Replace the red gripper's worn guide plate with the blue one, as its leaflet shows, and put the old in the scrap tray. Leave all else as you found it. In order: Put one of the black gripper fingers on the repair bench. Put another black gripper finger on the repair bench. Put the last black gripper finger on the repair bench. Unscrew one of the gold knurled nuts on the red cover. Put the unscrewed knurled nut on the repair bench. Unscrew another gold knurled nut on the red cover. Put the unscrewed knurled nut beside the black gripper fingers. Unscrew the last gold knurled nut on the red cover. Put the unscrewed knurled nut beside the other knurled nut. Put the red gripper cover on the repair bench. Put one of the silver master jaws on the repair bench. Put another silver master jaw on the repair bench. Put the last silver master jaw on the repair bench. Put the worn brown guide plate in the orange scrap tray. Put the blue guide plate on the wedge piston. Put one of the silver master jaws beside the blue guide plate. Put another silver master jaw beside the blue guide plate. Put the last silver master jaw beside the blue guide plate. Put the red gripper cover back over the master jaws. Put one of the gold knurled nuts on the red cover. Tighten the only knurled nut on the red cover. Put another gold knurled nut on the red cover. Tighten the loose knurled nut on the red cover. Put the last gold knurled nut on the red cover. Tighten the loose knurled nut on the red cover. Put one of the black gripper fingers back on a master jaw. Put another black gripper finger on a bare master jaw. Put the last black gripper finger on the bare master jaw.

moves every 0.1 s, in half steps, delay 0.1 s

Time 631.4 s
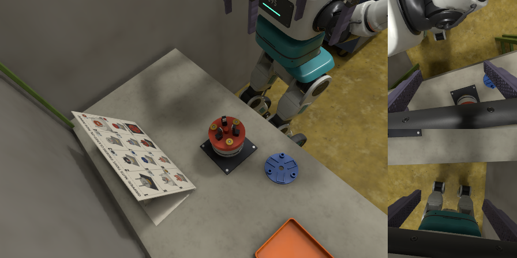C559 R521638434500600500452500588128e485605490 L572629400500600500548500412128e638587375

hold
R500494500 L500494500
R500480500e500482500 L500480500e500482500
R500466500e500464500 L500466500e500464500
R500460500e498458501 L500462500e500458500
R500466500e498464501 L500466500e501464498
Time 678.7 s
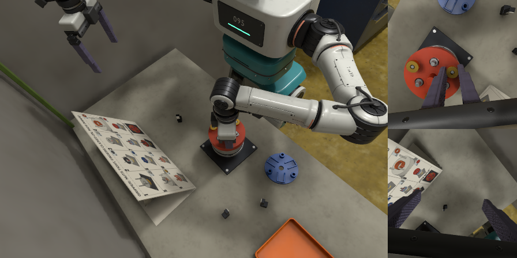C559 R409629402500600500523500597128e437591464 L504681339500600501492501400023e576623319

L500500500498406501500
L500500500500394500500
L500500500500392500500e502488501
L500500500500392500500
L500500500500392500500
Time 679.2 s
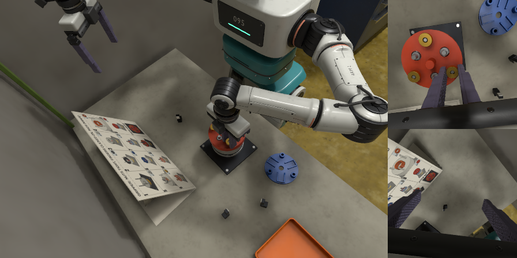C559 R409629401500600500523500597128e437590465 L504681339500600500571500430023e576621319

L500500500499392498500
L500500500499392498500e501486502
L500500500500392500500
L500500500500392500500
L500500500500392500500
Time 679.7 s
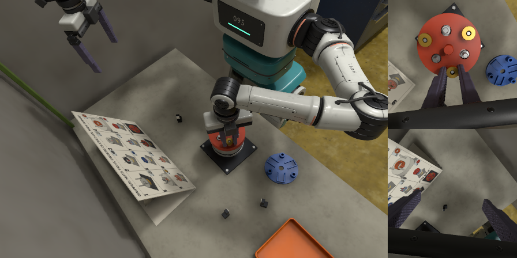C559 R409629401500600500523500597128e437590465 L504681339500600500599500516023e576619319

L500500500499392498500
L500500500499392498500e499488502
L500500500500392500500
L500500500500392500500
L500500500500392500500e499490502
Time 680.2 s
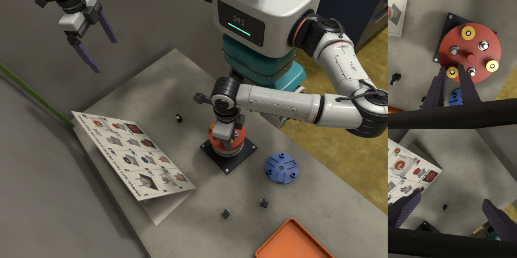C559 R409629401500600500523500597128e437590465 L504681339500600500526500596023e577617320

L500500500500392500500
L500500500500392500500
L500500500500390500500e503486503
L500500500500392500500
L499500498499392498500
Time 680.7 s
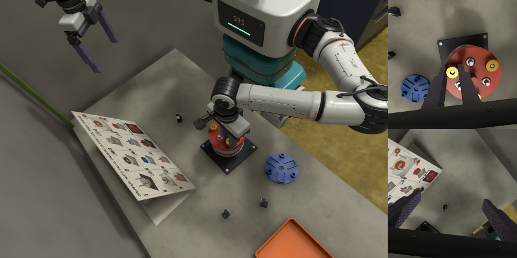C559 R409629401500600500523500597128e437590465 L504681339500600500430500571023e577614320

L499500498500392500500
L499500498500392500500
L499500498499392498500e499484504
L499500498499392498500
L499500498499392498500
